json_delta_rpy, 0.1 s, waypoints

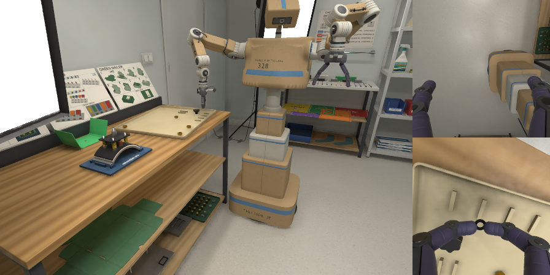R 292 -404 60, 0 0 -100, 94 34 0, 8, tips 0 -14 129, 0 11 130. L 389 332 285, 0 0 -100, 0 -100 0, 126, tips 0 75 146, 0 -74 147. Base. Camera 1686 297 485, -83 -41 -38, -44 90 -2

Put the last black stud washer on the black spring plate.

{"right": {"position": {"x": 5.3, "y": -2.6, "z": 73.4}, "rotation": {"roll": 0.0, "pitch": 0.3, "yaw": 0.8}, "grip": 0.00, "thumb": {"thumb_x": 0.0, "thumb_y": 1.8, "thumb_z": -1.1}, "index": {"index_x": 0.0, "index_y": -4.1, "index_z": -1.2}}, "left": {"position": {"x": 0.1, "y": 0.3, "z": -0.2}, "rotation": {"roll": 0.0, "pitch": -0.1, "yaw": 0.0}}, "base": {"forward": -0.6, "left": 0.0, "turn_left": 0.0}}
